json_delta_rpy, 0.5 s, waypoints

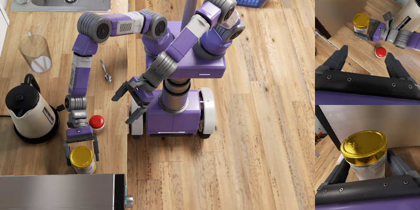R 607 -438 76, 94 15 -29, 16 -99 0, 94. L 478 -286 237, 34 -62 -71, -88 -48 0, 94. Camera 1030 -242 1268, -48 7 -87, 4 100 6

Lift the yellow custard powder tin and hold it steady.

{"right": {"position": {"x": 10.3, "y": 1.9, "z": -24.5}, "rotation": {"roll": 0.0, "pitch": -0.1, "yaw": -0.2}}, "left": {"position": {"x": -0.4, "y": 0.8, "z": 0.4}}}
